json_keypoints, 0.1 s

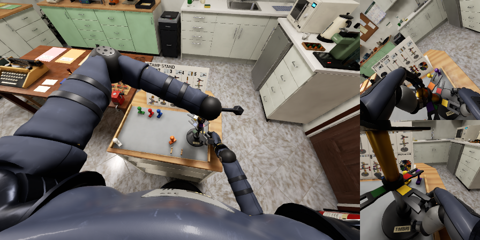R 444 -93 29, 22 58 -78, 94 -34 1, 21, tips 18 22 124, 16 72 125, 6 44 73, -10 41 65, -21 40 59. L 456 -51 241, 0 0 -100, -100 -8 0, 22, tips 16 -28 124, 24 -64 125, 7 -65 125, -10 -40 61, -21 -40 55. Base. Head 8 57. Camera 117 10 719, 54 8 -84, 14 -99 0
{"right": {"points": [417.0, -162.9, 122.7, 424.3, -86.1, 28.6, 463.1, -100.2, 29.1], "thumb": [17.7, 21.8, 124.3], "index": [15.9, 72.4, 125.4], "middle": [6.1, 43.7, 72.5], "ring": [-9.9, 40.6, 65.0], "little": [-21.0, 39.6, 58.7]}, "left": {"points": [456.7, -51.7, 360.6, 435.6, -52.9, 240.6, 477.3, -49.5, 240.5], "thumb": [16.0, -27.6, 124.3], "index": [23.6, -64.1, 124.9], "middle": [6.6, -64.9, 125.5], "ring": [-9.5, -40.2, 60.5], "little": [-20.7, -39.9, 54.6]}, "base": [0.0, 0.0, 0.000], "head": [0.139, 0.998]}

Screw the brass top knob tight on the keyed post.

{"right": {"points": [416.7, -162.8, 116.3, 421.3, -85.9, 21.8, 462.7, -100.8, 21.9], "thumb": [15.2, 19.9, 124.3], "index": [14.9, 73.7, 125.2], "middle": [6.1, 43.7, 72.7], "ring": [-10.0, 40.6, 64.3], "little": [-21.0, 39.7, 58.3]}, "left": {"points": [458.4, -49.9, 359.4, 444.6, -45.5, 239.6, 469.9, -54.9, 239.3], "thumb": [15.0, -40.6, 121.3], "index": [22.7, -60.1, 123.9], "middle": [5.6, -57.9, 123.5], "ring": [-9.6, -40.2, 58.1], "little": [-20.7, -39.7, 52.9]}}
